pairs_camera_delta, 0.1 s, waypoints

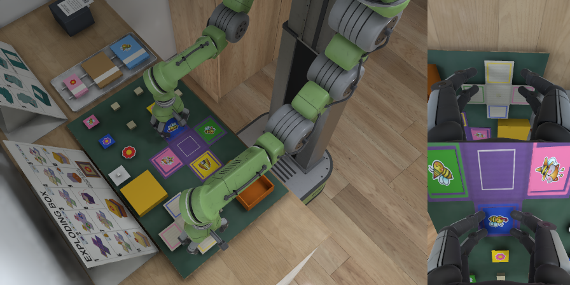R -136 -55 1371, 3 46 89, -77 57 -27, 43, tips 19 -31 146, 18 28 146, -18 29 146, -18 -30 146. L -25 254 1170, 3 46 89, -77 58 -27, 76, tips 18 46 147, 18 -46 147, -18 -46 147, -18 46 147. Base. Camera 2085, -3 -46 -89

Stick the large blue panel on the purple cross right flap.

R: position x=+0 y=+1 z=+2 rotation rx=-0.2 ry=-0.6 rz=-0.5 grip=-5 thumb thumb_x=+0 thumb_y=+2 thumb_z=+0 index index_x=+0 index_y=-3 index_z=+0 middle middle_x=+0 middle_y=-3 middle_z=+0 ring ring_x=+0 ring_y=+3 ring_z=+0 | L: position x=+0 y=-1 z=+0 rotation rx=+0.0 ry=+0.2 rz=+0.2 thumb thumb_x=+0 thumb_y=+0 thumb_z=-1 index index_x=+0 index_y=+0 index_z=+0 middle middle_x=+0 middle_y=+0 middle_z=+0 ring ring_x=+0 ring_y=+0 ring_z=+0 | base forward=+1 left=+0 turn_left=+0.0
